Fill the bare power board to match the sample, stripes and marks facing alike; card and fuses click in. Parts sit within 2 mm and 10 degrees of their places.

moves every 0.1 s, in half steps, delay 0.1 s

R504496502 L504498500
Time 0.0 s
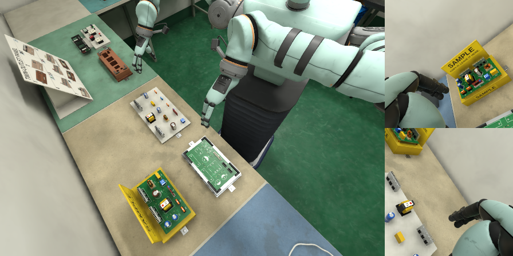C561 R439635409500600500441500419080t513490603i518589604m503590605e489538463 L506604322500600500559500581081t513510603i518411604m503410605e583560299

B500502494
B501508480
L504496500 B502515464
R506494496 B503520450
B503523442
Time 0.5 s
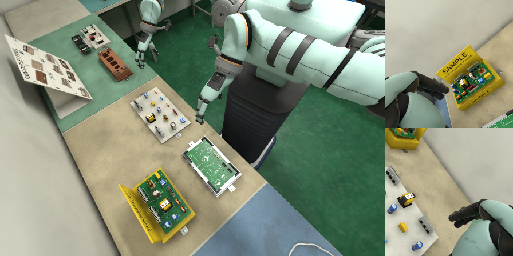C561 R443635417500600500435500424080t513490603i518589604m503590605e495538466 L503604325500600500565500576081t513510603i518411604m503410605e580560297

B503524441
B503522447
B502516459
B501509476
R499500504
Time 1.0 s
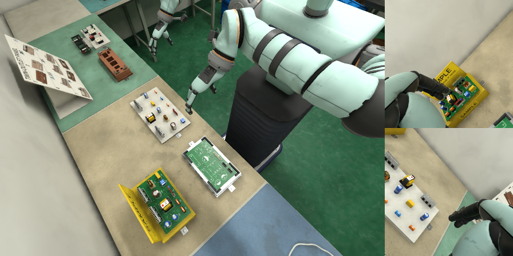C561 R456634434500600500422500438080t513490603i518589604m503590605e517538473 L498604332500600500578500562081t513510603i518411604m503410605e566560291

hold
hold
hold
hold
hold
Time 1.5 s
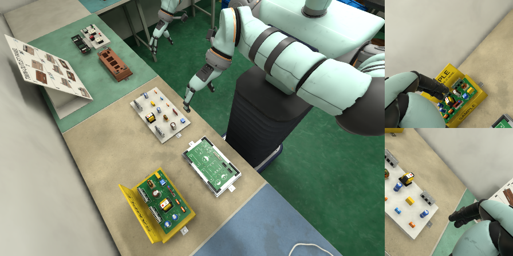C561 R456635435500600500421500438080t513490603i518589604m503590605e518538474 L497604333500600500579500562081t513510603i518411604m503410605e565560290

hold
hold
L510498492
L521496478
L537496458
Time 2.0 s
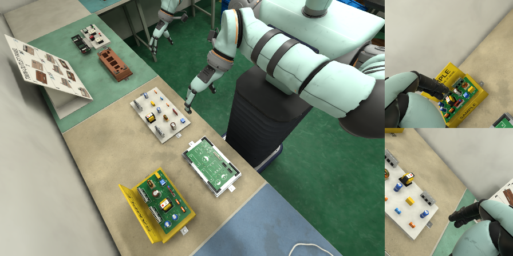C561 R456635435500600500421500438080t513490603i518589604m503590605e518538474 L499604331500600500579500562081t513510603i518411604m503410605e567560288

L551498441
L557498432
L557496430
L557496430e573524451
L559496430e578524457
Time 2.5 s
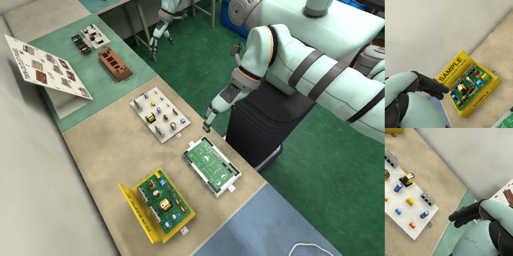C561 R456635435500600500421500438080t513490603i518589604m503590605e518538474 L511604314499600500579500562081t513510603i518411604m503410605e581562277

L559498428
L559498428
L559498428
L559498428
L559496428
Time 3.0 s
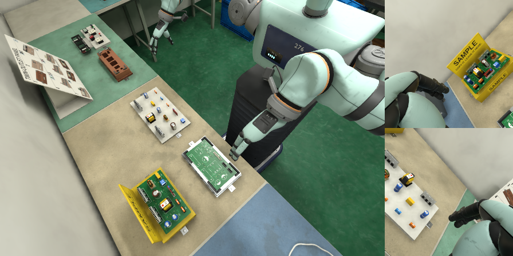C561 R456635435500600500421500438080t513490603i518589604m503590605e518538474 L529604292500600500579500562081t513510603i518411604m503410605e610569267

L559496430
L559498430
L557498430
L557496430
L557496430
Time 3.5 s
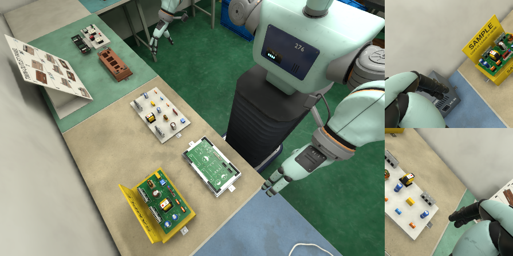C561 R456635435500600500421500438080t513490603i518589604m503590605e518538474 L543604274500600500579500562081t513510603i518411604m503410605e630571268

L554498433
L551498441
L537496457
L524498474
L511498488
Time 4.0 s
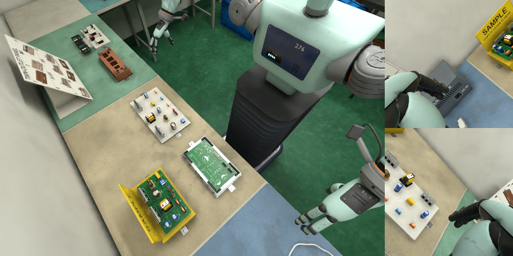C561 R456635435500600500421500438080t513490603i518589604m503590605e518538474 L556604258500600500579500562081t513510603i518411604m503410605e648570274

hold
hold
hold
hold
L504496503
L504494503
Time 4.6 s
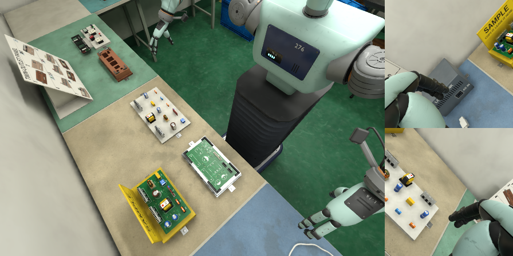C561 R456635435500600500421500438080t513490603i518589604m503590605e518538474 L556604257500600500579500562081t513510603i518411604m503410605e648570275

L504494503
hold
hold
hold
R498500498498500502500
R493504486495500505500
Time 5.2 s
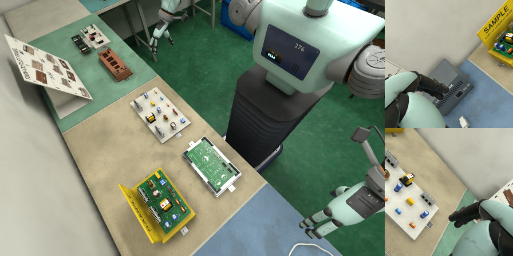C561 R456635435500600500421500438080t513490603i518589604m503590605e518538474 L556603257500600500579500562081t513510603i518411604m503410605e648570275

R485510474490502508500
R477516461487502512500
R472520447485504515500
R472522437480508516500e447572538
R473526429478510516500e441592541
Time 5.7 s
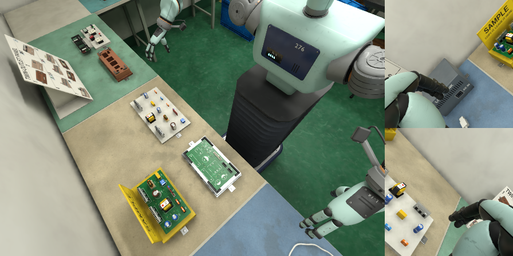C561 R450639425491599491421487440080t513490603i518589604m503590605e510546479 L556603257500600500579500562081t513510603i518411604m503410605e648570275

R477530422481514514500e434608534
R484530415485516511500
R497530412489518506500
R512530411494516499500
R528530410499512494500
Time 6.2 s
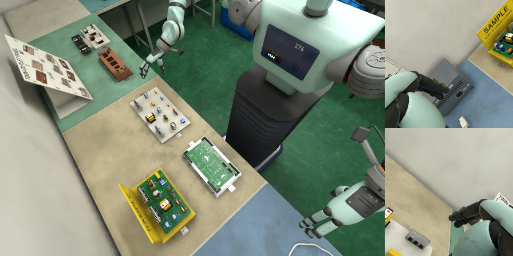C561 R444647403479595478416471455080t513490603i518589604m503590605e492576485 L556603257500600500579500562081t513510603i518411604m503410605e648570275

R544526413504508491500e449636449
R558520416510500490500e459630439
R565514421515494489500e468618426
R569506430515490489500e479604420
R568498438514484491500e490590420
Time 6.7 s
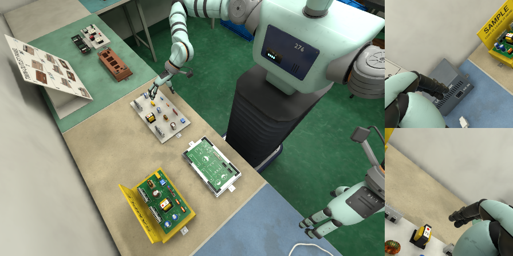C561 R457655379488598485412482457080t513490603i518589604m503590605e479612471 L556603257500600500579500562081t513510603i518411604m503410605e648570275

R564492448514482493500e497576424
R555488458513482495500e502560431
R543488470511484496500e503544444
R531490480507486497500e504530460
R519492487e503518476
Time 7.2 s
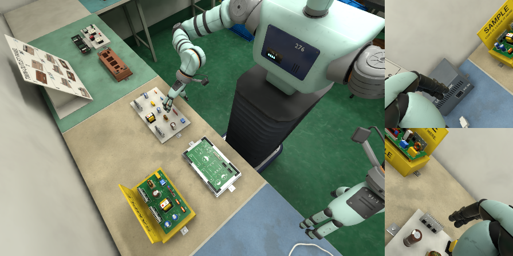C561 R473653365496600496419494442080t513490603i518589604m503590605e478631451 L556603257500600500579500562081t513510603i518411604m503410605e648570275

R509494496500498500500e502508488
hold
hold
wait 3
R501496504
hold
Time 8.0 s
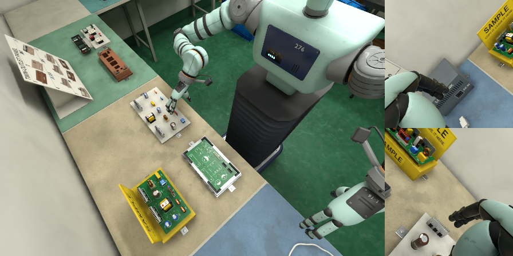C561 R475653363497600497421496439080t513490603i518589604m503590605e479634448 L556603257500600500579500562081t513510603i518411604m503410605e648570275

hold
R502506502502498500500t500501501i500499501m500498500
R502518502t500507501i500493501m500493500
R502522502t500511501i500488501m500488500
R502522502t500514501i500490500m500488500
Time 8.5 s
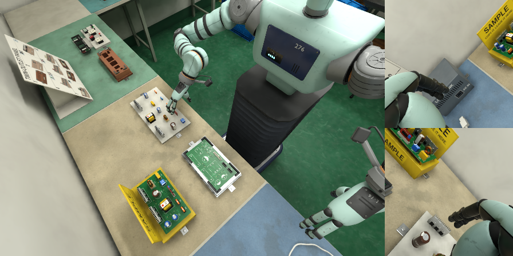C561 R475655364497600498421496438078t513494604i518584606m503585605e480635449 L556603257500600500579500562081t513510603i518411604m503410605e648570275

R502522502t500513500i500494499m500488500
R502520502t500512500i500493499m500488500
R502518502t500512500i500490500m500488500
R502520502t500513500i500489500m500488500
R502520502t500511500i500489500m500489500
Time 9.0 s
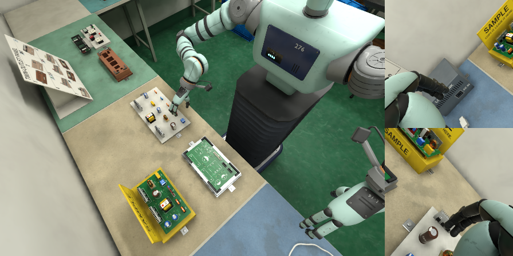C561 R476661364497600498421496438046t513511605i518571606m504568605e482638450 L556603257500600500579500562081t513510603i518411604m503410605e648570275

R500518502t500503500m500495500
R500518502t500503500i500494500m500496500
R502514502t500502499i500498499
R502506502t501511497i500493498m500495498
Rt500501500i500498500m500499500
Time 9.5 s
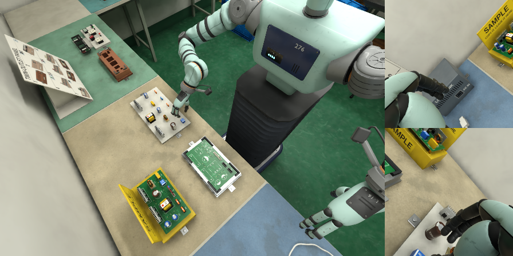C561 R476667364497600498421496438025t513521604i518559605m504558605e484641452 L556603257500600500579500562081t513510603i518411604m503410605e648570275

Rt500507498i500494499m500498499
Rt499496501i500502501m500501501
R500498502i500501501
R500508502
R500520502t500498501i500501500
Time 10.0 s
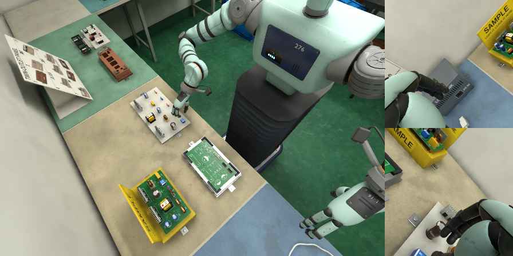C561 R475668364497600498421496438021t512523604i518557605m504557605e484640452 L556603257500600500579500562081t513510603i518411604m503410605e648570275

R498534502500498500500
R496544501
R496544501498498502500
R498538502t500503500i500498500m500497500
R500528502t500506500i500496500m500495500
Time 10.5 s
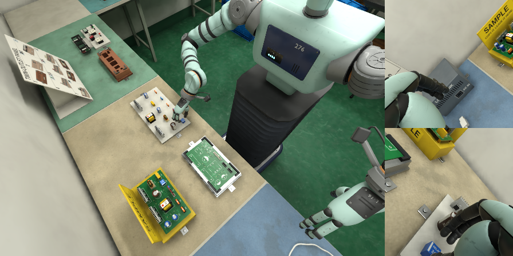C561 R474679364496600497422495437023t512522605i518557605m504557605e487644454 L556603257500600500579500562081t513510603i518411604m503410605e648570275

R502520502i500496500m500495500
R502510502t500505500i500495500m500495500
Rt500501500i500495500m500495500
Ri500495500m500499500
Rt500504499i500499499m500499499
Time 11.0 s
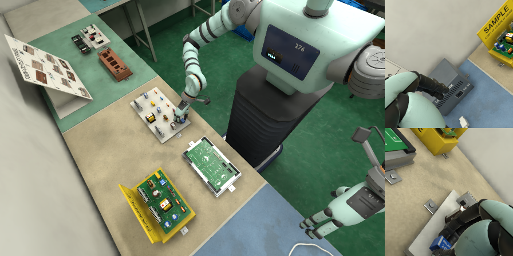C561 R474683364496600497422495437013t512526605i518551606m504551606e489645455 L556603257500600500579500562081t513510603i518411604m503410605e648570275

Rt501510498i500498499m500498499
R500496502t501514496i500495498m500496498
R500484502i500493498
R502470498t501513496m500494498
R511456486
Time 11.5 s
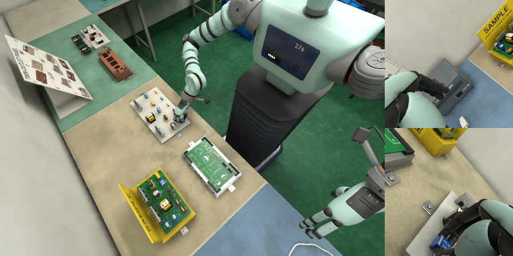C561 R474681364496600497422495437011t513528605i518551605m503551606e489645455 L556603257500600500579500562081t513510603i518411604m503410605e648570275

R524450470
R541466449e496516430
R555486429500502498500e506528407
R561494420e520532400
R563496419e528526402
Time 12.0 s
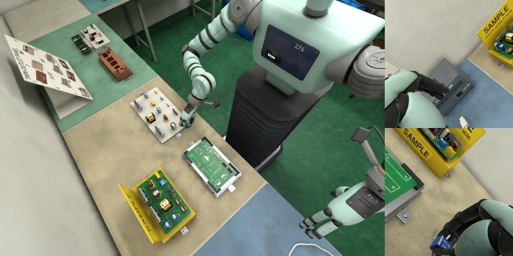C561 R484673350497600497422496438011t513528605i518551605m503551606e488648439 L556603257500600500579500562081t513510603i518411604m503410605e648570275

R563496421e532520404
R562496425e533514407
R559498428e533506415
R551502437e533500429
R532510462e520498461
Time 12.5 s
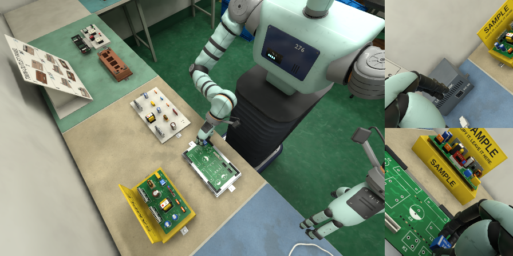C561 R501673328497600498422496438011t513528605i518551605m503551606e497653413 L556603257500600500579500562081t513510603i518411604m503410605e648570275

R513518486498500500500e504500489
Re498500500
R499502504
hold
hold
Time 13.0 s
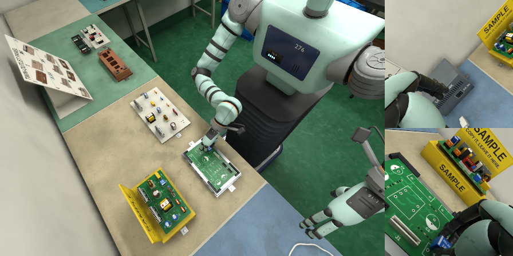C561 R504676324497600497421496438011t513528605i518551605m503551606e499653408 L556603257500600500579500562081t513510603i518411604m503410605e648570275

R501500504500496502500
R503502507501492504500
hold
R501500504500498500500
R502504502
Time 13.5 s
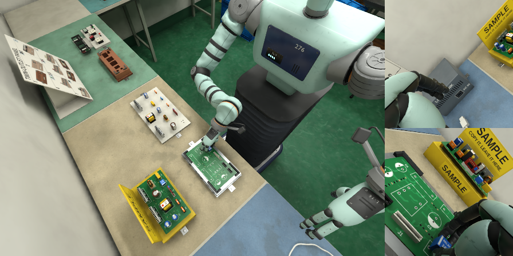C561 R504677324495600498424495435011t513528605i518551605m503551606e498653409 L556603257500600500579500562081t513510603i518411604m503410605e648570275

R502506502
R500506502
R499504504
R499502504
hold
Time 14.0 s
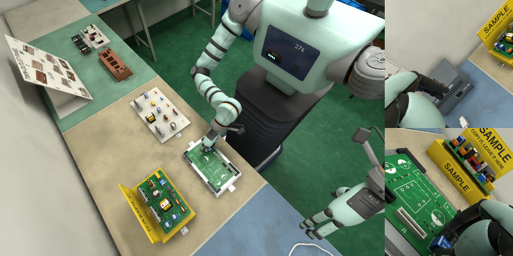C561 R504679325495600498424495435011t513528605i518551605m503551606e498653410 L556603257500600500579500562081t513510603i518411604m503410605e648570275

hold
Rt500509497i499494498m501496498
Rt500503499i500498499m500499499
R502500502t500499500i500501500m500501500
Rt500499500i500502500
Rt500498500i500502500m500502500
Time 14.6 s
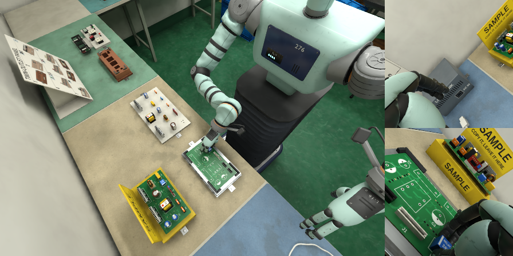C561 R504680324495600498424495435013t513526605i518552605m503552606e498653410 L556603257500600500579500562081t513510603i518411604m503410605e648570275

R500496502t500498500i500503500m500503500
R500482502t500495500i500504500m500506500
R497470505t500501500i500498500m500499500
R485462525e487494514
R468462547e474492536
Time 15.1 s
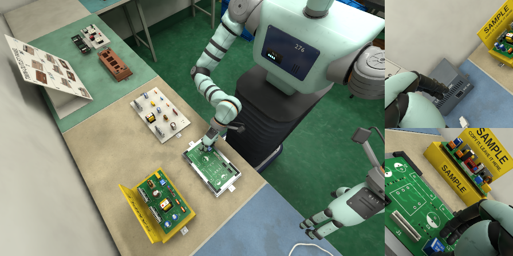C561 R503676325495600498424495435018t513524605i518554605m503555606e498653409 L556603257500600500579500562081t513510603i518411604m503410605e648570275

R450476565t500502500e469494563
R439492580500502500500e465492585
R436498585e465484593
R436498585e468476598
R438498585500502498500e474470599
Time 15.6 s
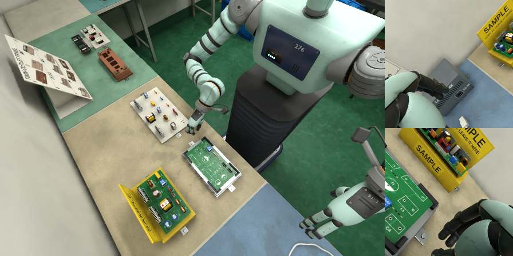C561 R488672345495600497424495436013t513526605i518552605m503552606e490651428 L556603257500600500579500562081t513510603i518411604m503410605e648570275

R438500585e480464598
R436500583e487458597
R436498583e493452595
R439502580500502500500e499452587
R447506571
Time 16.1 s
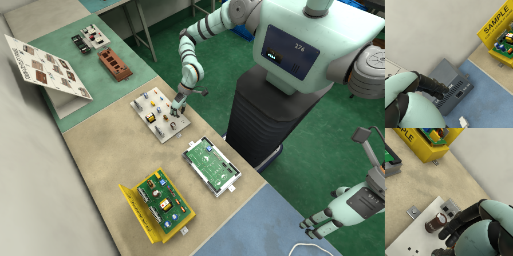C561 R470672368496600497423495436013t513526605i518552605m503552606e485640457 L556603257500600500579500562081t513510603i518411604m503410605e648570275

R467512544
R488518520
R496512507
hold
R502498500
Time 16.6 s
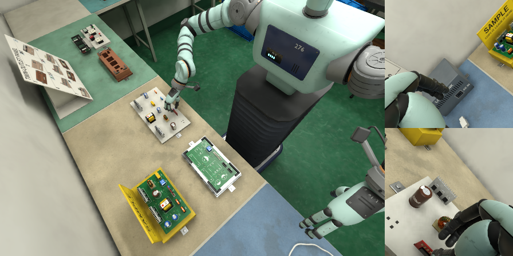C561 R464676377496600497423495437013t513526605i518552605m503552606e487634468 L556603257500600500579500562081t513510603i518411604m503410605e648570275

hold
hold
hold
R502508500
R502518500500502500500t500504500i500498500m500496500
R502520502t500506500i500496500m500494500
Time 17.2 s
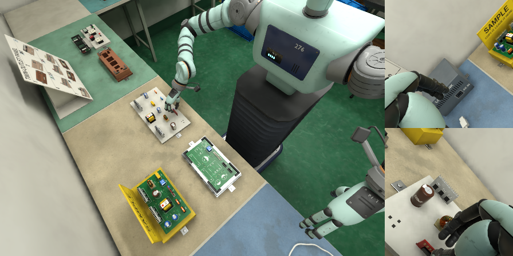C561 R464677376496600497422495437013t513526605i518552605m503552606e487635468 L556603257500600500579500562081t513510603i518411604m503410605e648570275

R504518503i500495500
R502510502t500506499i500495500m500494499
Rt500506500i500495500m500494500
Rt500505500i500495500
R502498500t500502499i500499499m500499499
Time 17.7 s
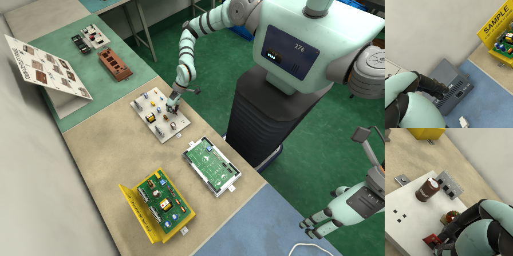C561 R464681377496600497422495437000t513533605i518546606m503545606e489637467 L556603257500600500579500562081t513510603i518411604m503410605e648570275

Rt501507497i499497498m500498498
R500498502t501512495i499495497m501497497
R500486502t501512495i499494498
R502470500t501512495i499493497m501495497
R507452495t501511496
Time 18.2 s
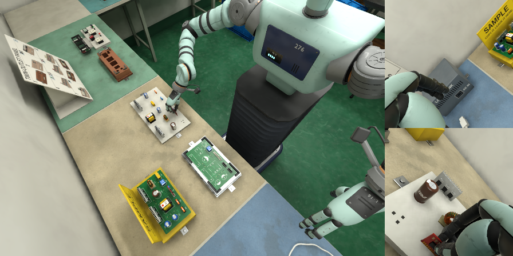C561 R464679377496600497422495438000t513535604i517545605m504545605e488637467 L556603257500600500579500562081t513510603i518411604m503410605e648570275

R513442486
R532454464
R551474439
R557488428
R562496425
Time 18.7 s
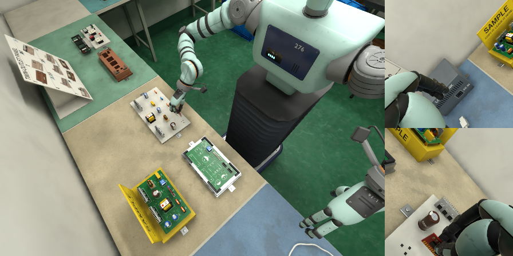C561 R473669366496600497422495438000t513535604i517545605m504544605e485638458 L556603257500600500579500562081t513510603i518411604m503410605e648570275

R562496425
R562496425
R564496425e518526402
R564496425e523520405
R562496427e531516408
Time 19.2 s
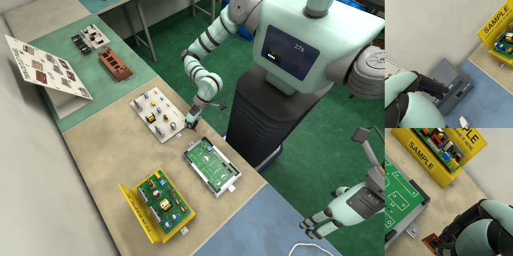C561 R490669344496600498422495438000t513535604i517545605m504544605e487648431 L556603257500600500579500562081t513510603i518411604m503410605e648570275

R562496427e535512409
R562496427e538506412
R561496429e539500416
R559500432498500500500e537492426
R550504443e533490439
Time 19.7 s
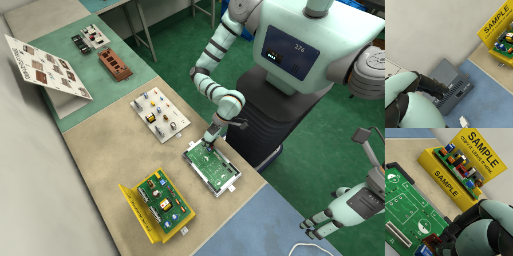C561 R507669323496600498422496438000t513535604i517545605m504544605e498651406 L556603257500600500579500562081t513510603i518411604m503410605e648570275

R529510467e517492467
R510518490e502498492
R502512500e498498500
hold
hold
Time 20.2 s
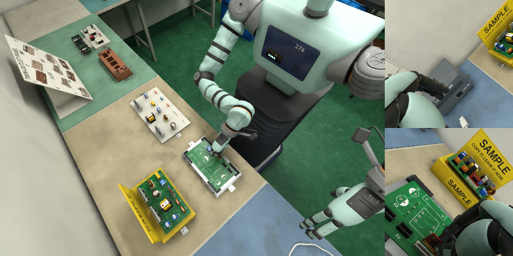C561 R512672316496600497422495438000t513535604i517545605m504544605e502650398 L556603257500600500579500562081t513510603i518411604m503410605e648570275

hold
R501498504502494492500
R501498504505488487500
R499498504
hold
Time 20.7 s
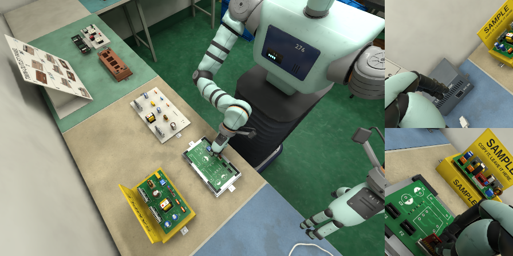C561 R513673316502600499425501434000t513535604i517545605m504544605e501649398 L556603257500600500579500562081t513510603i518411604m503410605e648570275

R499502504
R502506502
R502506502
R500504502
hold
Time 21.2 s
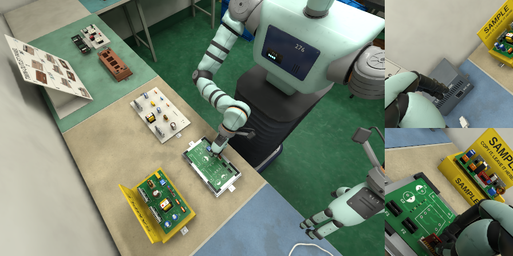C561 R513674316502600499425501434000t513535604i517545605m504544605e500650399 L556603257500600500579500562081t513510603i518411604m503410605e648570275

R499498504500498500500
hold
hold
R502500502t501514494i500492497m500495498
R502506502t502522489i500487494m500492496
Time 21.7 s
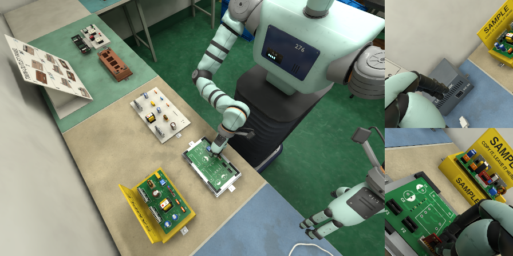C561 R512675316502600499426501433000t513535604i517545605m504544605e500649399 L556603257500600500579500562081t513510603i518411604m503410605e648570275

R502508502t503525487i500485493m500491496
R500512502
R500514502i498486493
Ri501484492m500491495
R499506504i501483492
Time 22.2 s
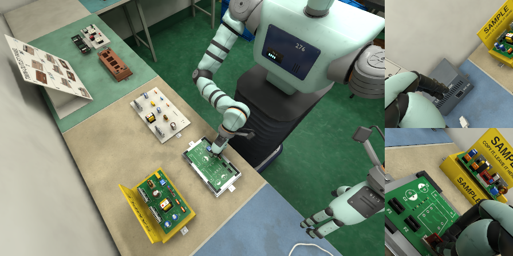C561 R513676316502600499426501433000t512536604i515544605m504544605e500650400 L557603257500600500579500562081t513510603i518411604m503410605e648570275

R499500504
R500494502i499485493m501492496
R502492502i498486493
R502490502
hold
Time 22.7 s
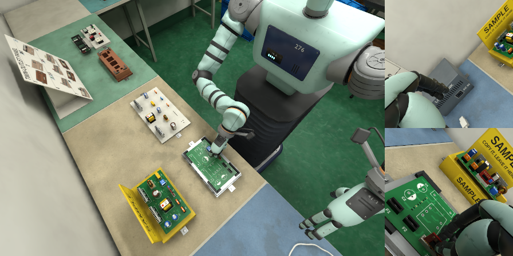C561 R512675316502600500426501433000t513536604i518544605m503544605e500650399 L556603257500600500579500562081t513510603i518411604m503410605e648570275

Ri500484493
hold
R499498504
R499500504
R502502502t502518492i500488495m501493497
R502502502t500506498i500496498m500498499
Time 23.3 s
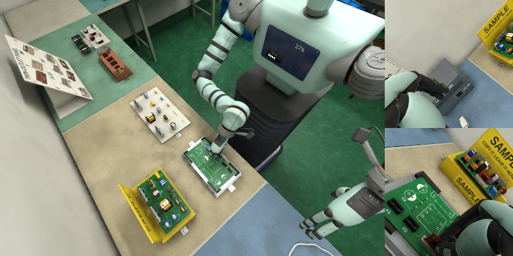C561 R512675316502600499426501433000t513536604i516544605m503544605e500650400 L556603257500600500579500562081t513510603i518411604m503410605e648570275

Rt500499500i500501500m500501500
Rt500499500
Rt500498500i500502500m500502500
Rt500498500i500502500m500502500
Rt500494500i500506500m500507500
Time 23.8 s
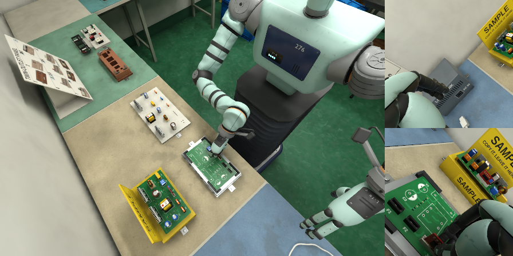C561 R513676316502600499426501433001t512533604i516547605m503546605e500650400 L556603257500600500579500562081t513510603i518411604m503410605e648570275

Rt500493500m500506500
R500498502i501504500
R500496502
R500484502
R499470506m501500500e495492495
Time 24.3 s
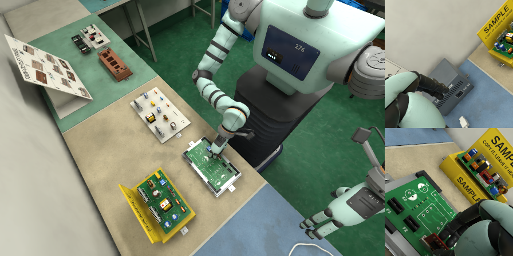C561 R512675316502600500426501433013t512526604i517552605m503552605e500650400 L556603257500600500579500562081t513510603i518411604m503410605e648570275

R485462524e485494511
R467462544500502500500e477502532
R450478565e468506557
R438494577500502502500e462504578
R434500583500502502500e462498588
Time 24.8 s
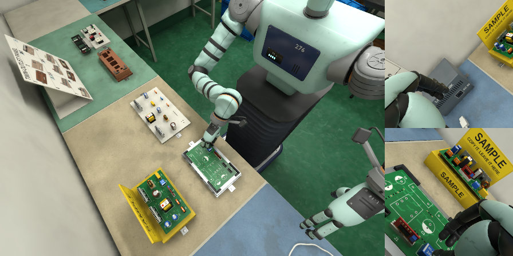C561 R504668327502600499425501434013t512526604i517552605m504552605e495650407 L556603257500600500579500562081t513510603i518411604m503410605e648570275

R434500585500502502500e465492593
R434500583500502502500e469488594
R434502583500502502500e472482596
R436502583502502502500e478474598
R434500583502504502500
